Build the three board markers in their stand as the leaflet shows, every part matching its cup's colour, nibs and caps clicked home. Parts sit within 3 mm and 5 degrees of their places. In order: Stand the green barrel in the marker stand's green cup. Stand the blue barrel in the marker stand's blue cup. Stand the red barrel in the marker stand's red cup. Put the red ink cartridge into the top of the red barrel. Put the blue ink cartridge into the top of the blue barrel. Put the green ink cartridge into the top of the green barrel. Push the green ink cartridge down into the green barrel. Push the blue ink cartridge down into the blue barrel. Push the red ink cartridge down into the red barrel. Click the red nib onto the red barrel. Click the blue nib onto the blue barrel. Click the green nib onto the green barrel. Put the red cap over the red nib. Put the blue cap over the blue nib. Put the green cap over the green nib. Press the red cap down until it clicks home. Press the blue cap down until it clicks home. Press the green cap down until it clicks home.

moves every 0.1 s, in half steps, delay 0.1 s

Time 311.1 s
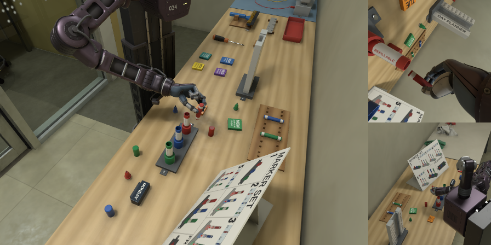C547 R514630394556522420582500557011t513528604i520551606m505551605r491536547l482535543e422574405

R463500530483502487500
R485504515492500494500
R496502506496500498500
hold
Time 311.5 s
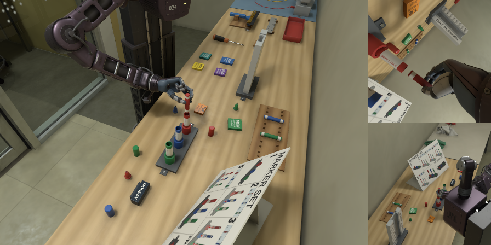C547 R505629401557506418582499557011t513528604i520551606m505551605r491536547l482535543e418576408

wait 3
R502500500
hold
R502500500
R502500500
hold
hold
R502504502
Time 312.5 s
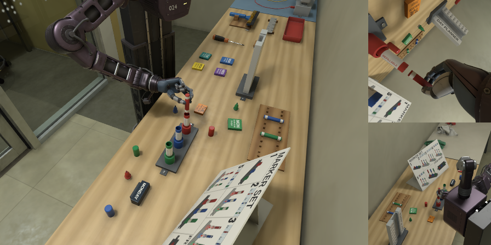C547 R505629401557505418582500557011t513528604i520551606m505551605r491536547l482535543e418576408

R504508502
R504516502502500502500
R504518502
R502516502
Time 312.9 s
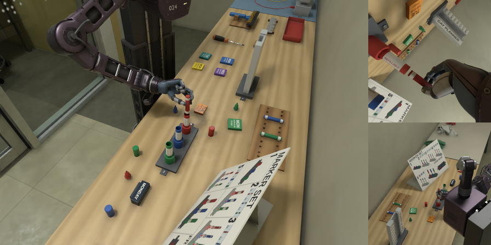C547 R505631401557506418582500557011t513528604i520551606m505551605r491536547l482535543e419577408

R502510502
hold
hold
R500502502
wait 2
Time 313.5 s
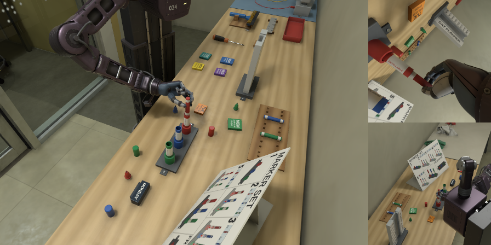C547 R505633401557506418582500557011t513528604i520551606m505551605r491536547l482535543e420578407

Rt504525489i498486494m499489495r500500501l500500501
R502502500t507541474i496477488m499480489r500500502
R502506500t510548460i494471482m498475483r500500501
R502510500m499475484
R500516502t510548460i495471483r500500499l500500499
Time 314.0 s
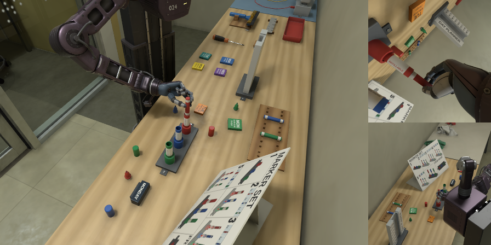C547 R505633401557506418582500557008t512529604i520550605m504550604r491536548l482535544e420578407

R500524502m499474483
R500530500t511547460
R500534498
R500536498
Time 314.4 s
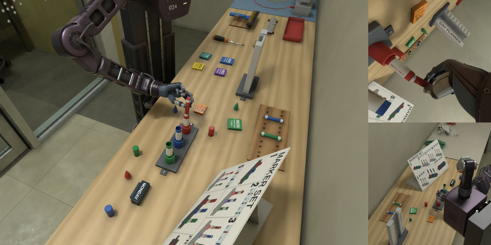C547 R506635401557505418582499557008t508529603i519549605m504551605r492536547l481535543e422580407

R498538496
R496536496
R498528496t520545463m499472481
R496522496
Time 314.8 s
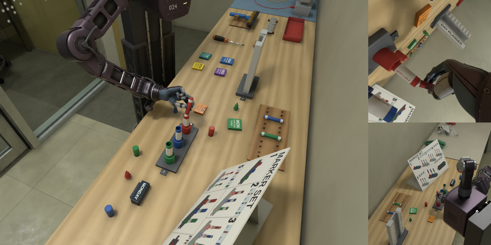C547 R506639401557505418582499557004t499533600i519547604m505552606r492536547l481535543e424583407

hold
Rt524542466
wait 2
R496514494
R496510494t519535478i497480489m499477486
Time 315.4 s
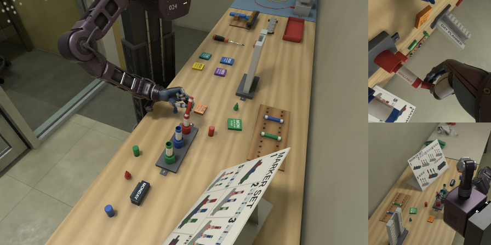C547 R506640402557505418582498557002t496535599i519547604m505552606r492536547l481535543e424584407

R496504494t507514495i499493497m500491496
R496500494t500499500i500501500m500501500
R498500494t500497500i500503500m499503500
R500498498t501499500i500500499m499500500e502492496
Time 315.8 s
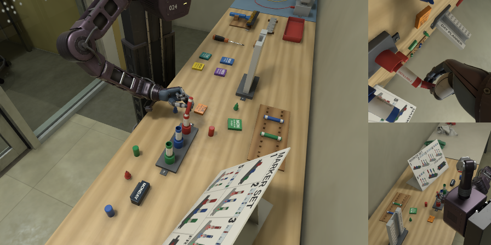C547 R505640401557506418582499557005t495534599i519549605m505554607r492536547l481535543e423583407

R498494504t501497500i500501499m500501499
R495490514t505488502i500508500m500508499r500500501l500500501
R485482527500498500500t511480504i500516500m501513498r500499504l501498502
R478476537500494498500t513484504i500512500m500508499r500499503l501498504
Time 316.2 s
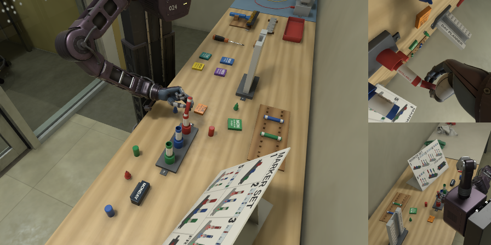C547 R505639402557507418582500557013t497529600i519553604m505557606r492536547l481535543e423582407

R468470539498486498500t510492503i500506501m500502500r500499505l500499503
R464468536498478498500t506499501m500498500r500499504l500500502
R465472526498476500500t504501501r500499504l500500501
R471484515498480502500r500500502l501500501
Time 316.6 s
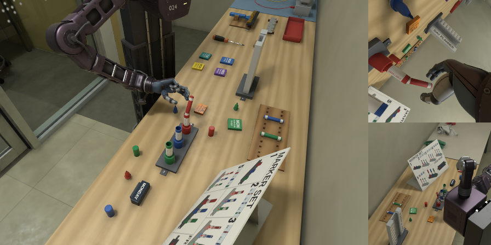C547 R499634409563506423578499563038t510514604i519565605m505565605r492534553l482533547e416577409

R484492507498488502500r500500502l501500501
Rr500500501l500500501
Rl500500501
Rl500500501
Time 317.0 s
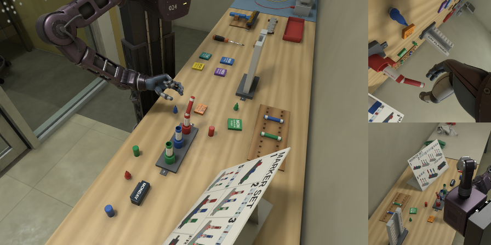C547 R495631411570506429571500570037t512515604i519565606m505564605r492534555l482533548e412572411

Rl500500501
Rl500500501
Rl500500501
hold
